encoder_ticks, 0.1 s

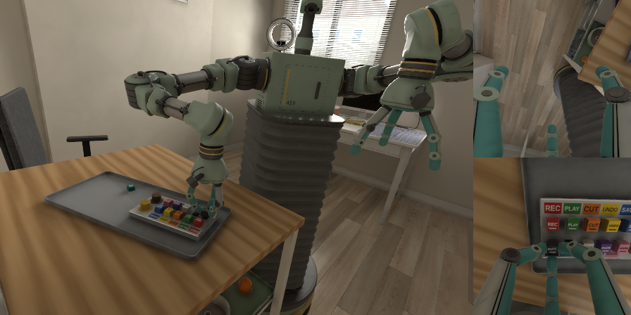R joints 65 65 -77 116 -136 103 -13, 411 -347 49, 1 0 -100, -86 -51 0, 17, tips 0 -17 146, 16 9 146, -12 7 144. L joints 104 13 -90 78 -117 118 -64, 535 28 275, 0 0 -100, 0 -100 0, 142, tips 0 82 147, 71 -41 147, -71 -41 147. Torso joints 344. Base. Camera 986 -390 419, -92 17 -35, 15 98 10
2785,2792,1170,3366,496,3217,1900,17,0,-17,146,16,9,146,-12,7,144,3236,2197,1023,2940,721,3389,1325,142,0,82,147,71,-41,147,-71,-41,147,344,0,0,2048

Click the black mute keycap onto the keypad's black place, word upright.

2777,2790,1169,3361,493,3208,1903,14,0,-15,145,14,6,144,-13,7,144,3236,2197,1023,2940,721,3389,1325,142,0,82,147,71,-41,147,-71,-41,147,344,0,0,2048
